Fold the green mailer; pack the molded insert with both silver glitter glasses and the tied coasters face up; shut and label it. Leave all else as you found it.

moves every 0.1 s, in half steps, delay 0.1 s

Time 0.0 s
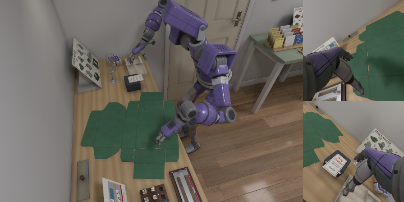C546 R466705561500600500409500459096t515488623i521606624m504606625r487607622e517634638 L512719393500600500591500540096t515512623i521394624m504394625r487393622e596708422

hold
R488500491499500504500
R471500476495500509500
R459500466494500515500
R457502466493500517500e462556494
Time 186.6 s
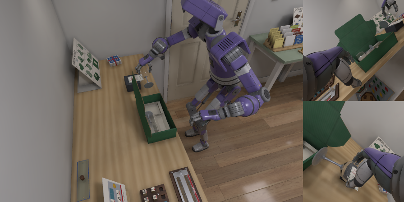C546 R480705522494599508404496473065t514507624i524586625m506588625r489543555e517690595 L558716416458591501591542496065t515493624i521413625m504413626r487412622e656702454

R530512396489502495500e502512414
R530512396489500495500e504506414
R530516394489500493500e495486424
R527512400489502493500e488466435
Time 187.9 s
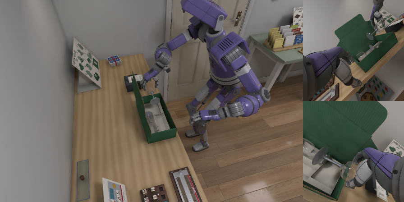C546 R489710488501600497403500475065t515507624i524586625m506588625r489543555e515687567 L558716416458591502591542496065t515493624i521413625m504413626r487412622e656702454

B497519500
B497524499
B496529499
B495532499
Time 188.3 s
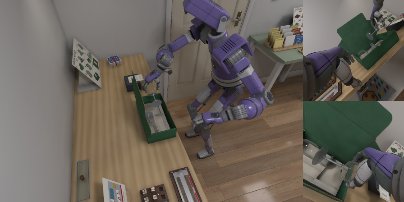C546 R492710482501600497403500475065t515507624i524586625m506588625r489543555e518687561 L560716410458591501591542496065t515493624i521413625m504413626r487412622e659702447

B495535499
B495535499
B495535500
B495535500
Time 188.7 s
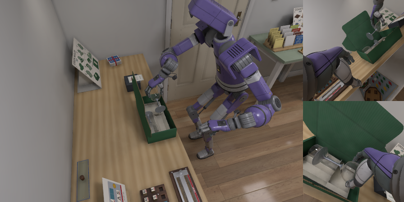C546 R497710470501600497403500475065t515507624i524586625m506588625r489543555e524687548 L565716398458591502591542496065t515493624i521413625m504413626r487412622e664702434

B495532499
B496529499
B497524499
Rt501527497i499488500 B498518500
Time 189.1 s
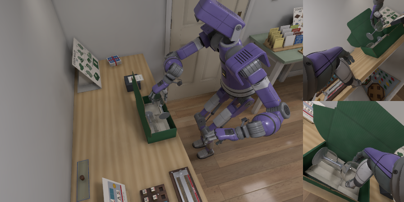C546 R504710456501600497403500475065t515507624i524586625m506588625r489543555e530687535 L572716384458591502591542496065t515493624i521413625m504413626r487412622e670702421

B498512500
B499506500
hold
hold
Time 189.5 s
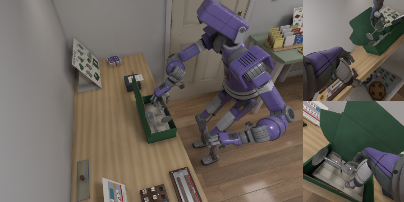C546 R506710451501600497403500475065t515507624i524586626m506588625r489543555e532687530 L574716378458591502591542496065t515493624i521413625m504413626r487412622e672702416

hold
hold
hold
hold
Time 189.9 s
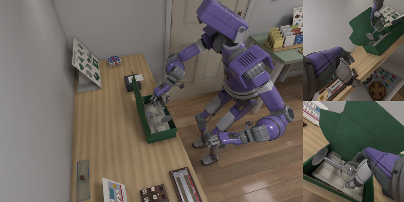C546 R506710451501600497403500475065t515507624i524586626m506588625r489543555e532687530 L573716379458591502591542496065t515493624i521413625m504413626r487412622e672702416

hold
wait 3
R493536494500504500500
R488570491498508499500
R492580492498508499500
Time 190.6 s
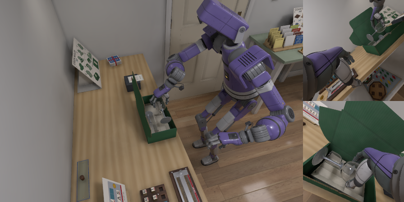C546 R505715450501600497403500477065t515507624i524586626m506588625r489543555e533688530 L574716379458591502591542496065t515493624i521413625m504413626r487412622e672702416

R497568495
R502556501
R503546503
R501536502e507510506
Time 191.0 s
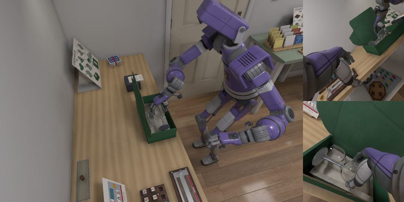C546 R505728449501600496402500480065t515507624i524586626m506588625r489543555e537695530 L574716379458591502591542496065t515493624i521413625m504413626r487412622e672702416

R500530500e503506505
R500518500
hold
hold
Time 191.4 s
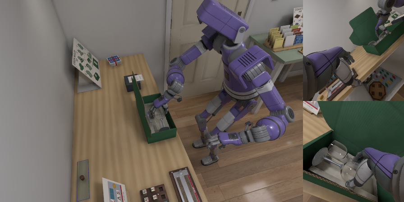C546 R505734450501600496402500480065t515507624i524586626m506588625r489543555e538697531 L574716379458591502591542496065t515493624i521413625m504413626r487412622e672702416

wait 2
R501500496500502500500
R503500490
R504500486
R501500490498500501500
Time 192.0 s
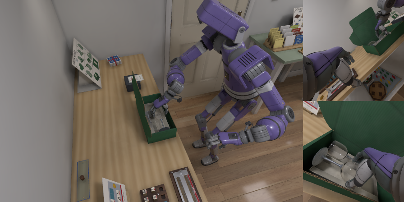C546 R505734449501600496402500481065t515507624i524586626m506588625r489543555e538697530 L574716379458591502591542496065t515493624i521413625m504413626r487412622e672702416

R499504498494500500500
R499510504490500497500
R498512506488500497500
R499510504488500497500
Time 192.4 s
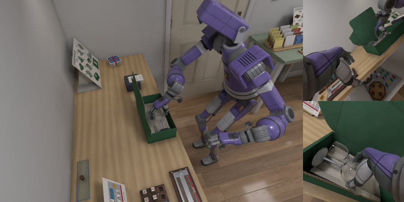C546 R505735448501600492402500481065t514507624i524586626m506588625r489543555e539698531 L574716379458591502591542496065t515493624i521413625m504413626r487412622e672702416

R499510504490500497500
R499512502494500498500
R502512501
R502512501
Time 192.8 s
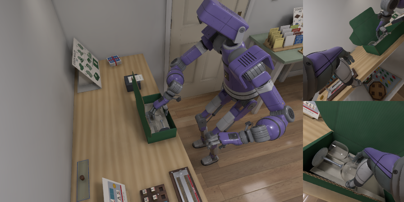C546 R505737448503599486402500481065t514507624i524586626m506588625r489543555e540700534 L574716379458591502591542496065t515493624i521413625m504413626r487412622e672702416

R500512500
hold
R500498500
hold
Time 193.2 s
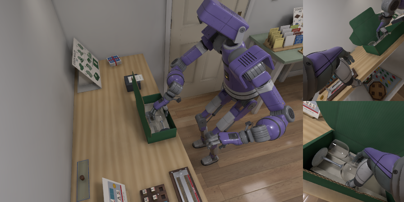C546 R505739448503599486402500481065t514507624i524586626m506588625r489543555e541700534 L574716379458591502591542496065t515493624i521413625m504413626r487412622e672702416

hold
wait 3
R498500501t501515499i500494500m500492499
Rt500501500i500499500m500499500
Rt500499500i500501500m500501500
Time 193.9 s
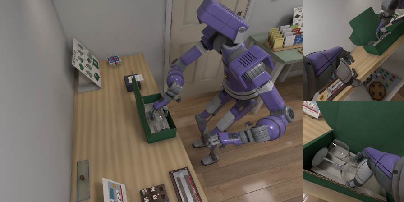C546 R505739448503599486402500481065t514507624i524586626m506588625r489543555e541700534 L574716379458591502591542496065t515493624i521413625m504413626r487412622e672702416

R500500500t500499500i500502500m500502500
Rt500499500i500503500m500502500
Rt500499500i500503500m500503500
Rt500497500i500503500m500503500
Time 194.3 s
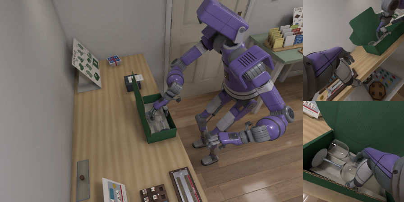C546 R505738448503599486402500481070t514504624i524588626m506590625r489543555e541700535 L574716379458591502591542496065t515493624i521413625m504413626r487412622e672702416

Rt500497500
Rt500497500
Rt500497500
hold
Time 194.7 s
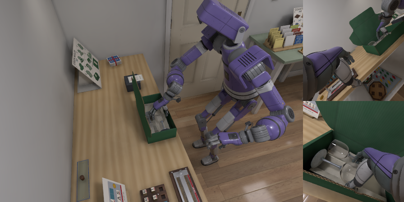C546 R505739448503599486402500481075t514502624i524591626m506592625r489543555e541700535 L574716379458591502591542496065t515493624i521413625m504413626r487412622e672702416

hold
hold
R501482502
R501464502t500498499
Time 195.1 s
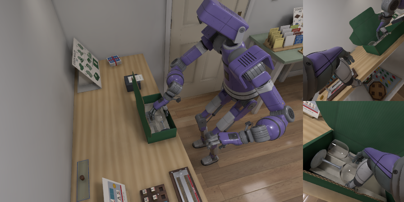C546 R505739448503599486402500481076t514501625i524591626m506592625r489543555e541700535 L574716379458591502591542496065t515493624i521413625m504413626r487412622e672702416

R499452504
R499448502
R496434501t500499500i500501500r500499502
R492422500t501501500r501498506e475466491
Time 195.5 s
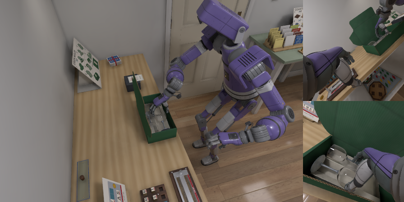C546 R505731449503599486402500481077t514499624i524591626m506592625r489543555e539698534 L574716379458591502591542496065t515493624i521413625m504413626r487412622e672702416

R490412499t501502500r501497506e472458488
R488414499r500498506
R492442498r500499505
hold
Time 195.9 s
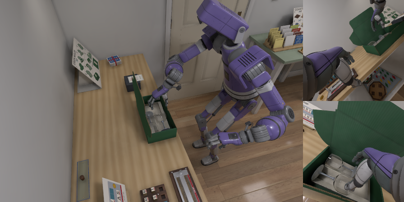C546 R503713449503599486402500481076t515501624i524591626m506592625r490540562e534690532 L574716379458591502591542496065t515493624i521413625m504413626r487412622e672702416

R500498500r500500502
hold
hold
Rt500499500i500503499
Rt500490500i499513496m500507499r500500506
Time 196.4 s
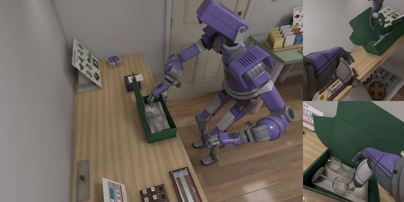C546 R502710449503599486402500481076t515501624i524592626m506592625r490540566e533689531 L574716379458591502591542496065t515493624i521413625m504413626r487412622e672702416

Rt500477494i498523491m499520494r499509528
Rt501471487i498530485m498529488r497547548
Rt501474484i498522488m498528486r499575536
Rt499485489i499515490r499574510
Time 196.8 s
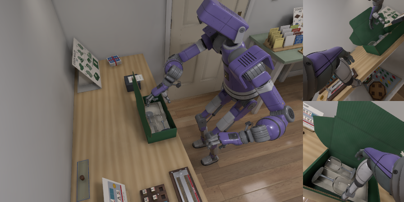C546 R502710449503599486402500481096t515479619i522615617m505612619r489551598e533689531 L574716379458591502591542496065t515493624i521413625m504413626r487412622e672702416

Rt499494493m499509494
Rt500498497r500516493
Rr500510495
R498500524502498501500t500505505i500495505m500494505r500500503
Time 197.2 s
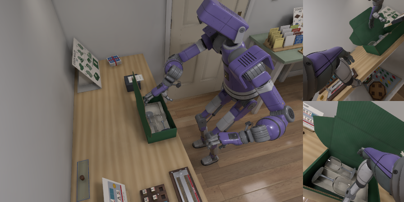C546 R502710449503599486402500481096t515464607i521629607m504630609r488625608e533689531 L574716379458591502591542496065t515493624i521413625m504413626r487412622e672702416

R493498566504494501500t500511509i500489509m500488509r500493507
R488498600506492502500t500506506i500498501m500499500r500495504
R485498610508492502500t500508505i500496502m500498500r499496503e500498601
R485500612508492502500t500500499i500496503m500496503r499497502e503492604
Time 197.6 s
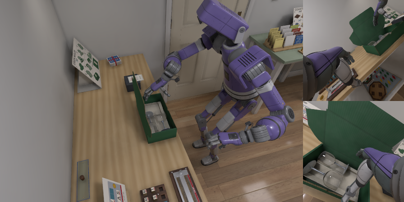C546 R501709460502599488403500477096t515472614i521622613m504622615r488622612e533690542 L574716379458591502591542496065t515493624i521413625m504413626r487412622e672702416

R483498609508492502500t500500499i500497503m500497504r500497502e509488604
R483500609508492502500t500499500i500497503m500497504e518486602
R477500610508492502500t500500501i500498502m500498502e523480599
R475502609508494502500t500501501e529478599
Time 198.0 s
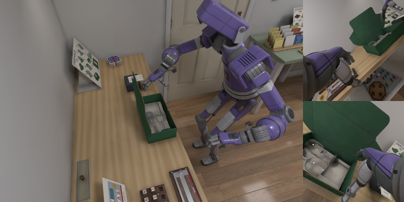C546 R497709487500600494404499471096t515473614i521619616m504620617r488619614e535688564 L574716379458591502591542496065t515493624i521413625m504413626r487412622e672702416

R473504609506494502500t500502501
R473502607506492502500t500503501i500496501m500498500
R473504607508492500500t500501501i500499500m500499500
R471504608508494502500i500501499
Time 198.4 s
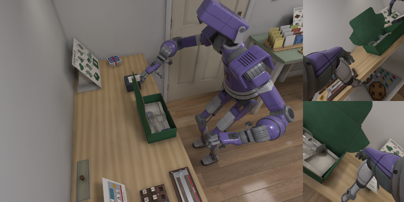C546 R492710509499600499406499465096t515476616i521616618m504618618r488619614e542683584 L574716379458591502591542496065t515493624i521413625m504413626r487412622e672702416

R467504607506494502500i500502499m500501500
R464506604506494502500
R458510596504496501500
R449514596504496501500
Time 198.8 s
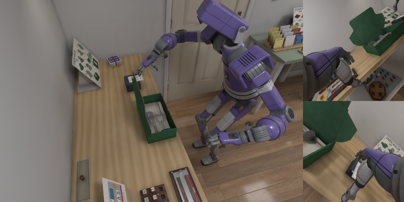C546 R485711532498600504408499461096t515476616i521617617m504618618r488619614e551675598 L574716379458591502591542496065t515493624i521413625m504413626r487412622e672702416

R443516597504496501500e520472526
R442516594503496503500
R441516596503496503500
R445518591504498501500
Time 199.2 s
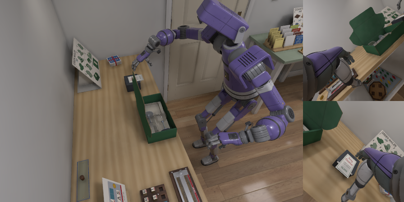C546 R474714550497600506409500459096t515475616i521617617m504618618r488619614e556670604 L574716379458591502591542496065t515493624i521413625m504413626r487412622e672702416

R442516594506498502500
R443516590503496503500
R442516594503496503500
R442518592503496503500
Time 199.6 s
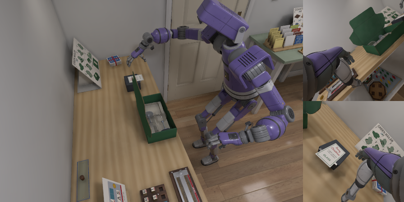C546 R461718572496600508410500456096t515475616i521617617m504618618r488619614e555670603 L574716379458591502591542496065t515493624i521413625m504413626r487412622e672702416

R442516592506496502500
R453514574
R479506534
hold
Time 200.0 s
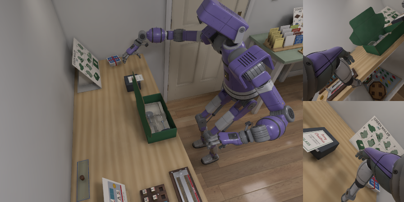C546 R450721588495599510411500454096t515475616i521617617m504618618r488619614e547672596 L573716379458591502591542496065t515493624i521413625m504413626r487412622e672702416

hold
hold
B501499500
B503495500
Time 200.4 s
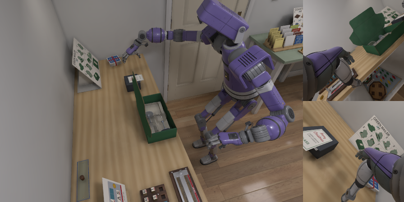C546 R450721589495599510411500454096t515475616i521617617m504618618r488619614e547672596 L574716379458591502591542496065t515493624i521413625m504413626r487412622e672702416

B507489500
B510483500
R497504503 B514478500
B517474500
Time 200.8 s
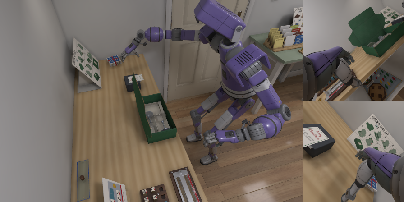C546 R446721593495599511411500454096t515475616i521617617m504618618r488619614e543672599 L569716383458591502591542496065t515493624i521413625m504413626r487412622e669702419

B519471500
B521467500
B522465500
B523463501
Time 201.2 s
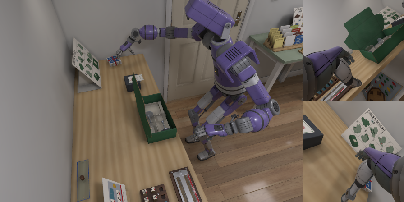C546 R435721603495599511411500454096t515475616i521617617m504618618r488619614e532672608 L558716393458591502591542496065t515493624i521413625m504413626r487412622e658702429

B524462501
B523463500
B523464500
B521467500
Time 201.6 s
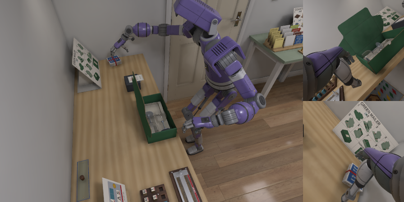C546 R421721615495599511411500454096t515475616i521617617m504618618r488619614e519672621 L544716406458591502591542496065t515493624i521413625m504413626r487412622e644702441

B519469500
B517473500
B515477500
B512482500
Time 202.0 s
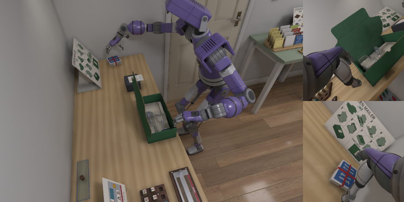C546 R411721624495599510411500454096t515475616i521617617m504618618r488619614e507672631 L534716414458591502591542496065t515493624i521413625m504413626r487412622e633702452

B507488500
B504494500
hold
hold
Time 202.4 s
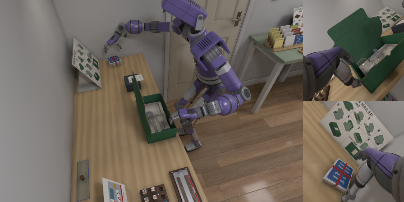C546 R406721629495599510411500454096t515475616i521617617m504618618r488619614e502672636 L529716419458591502591542496065t515493624i521413625m504413626r487412622e628702456

hold
hold
hold
hold
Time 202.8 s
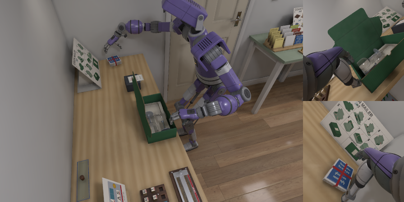C546 R406721628495599511411500454096t515475616i521617617m504618618r488619614e502672635 L529716419458591502591542496065t515493624i521413625m504413626r487412622e628702456

hold
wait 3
R495530497
R490562491
R488576491
